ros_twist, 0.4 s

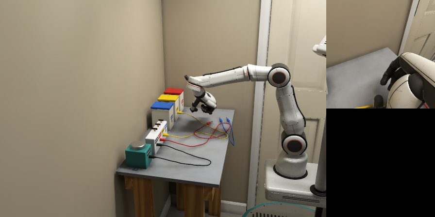R 581 -199 915, 39 -31 -87, -75 -66 -11, 15, tips 24 41 155, 25 93 157, 9 61 105, -14 57 94, -31 56 84. Base. Camera 282 1539 1624, 27 -89 -36, -96 -27 -4

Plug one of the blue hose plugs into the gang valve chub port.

twist: {linear: {x: -0.100, y: 0.010, z: -0.009}, angular: {x: -0.03, y: 0.06, z: -0.67}}
gripper: {position: 0.015}
thumb: {thumb_x: 0.000, thumb_y: 0.000, thumb_z: 0.000}
index: {index_x: 0.000, index_y: 0.000, index_z: 0.000}
middle: {middle_x: 0.000, middle_y: 0.000, middle_z: 0.000}
ring: {ring_x: 0.000, ring_y: 0.000, ring_z: 0.000}
little: {little_x: 0.000, little_y: 0.000, little_z: 0.000}
cmd_vel: {linear: {x: 0.000, y: 0.000}, angular: {z: 0.000}}
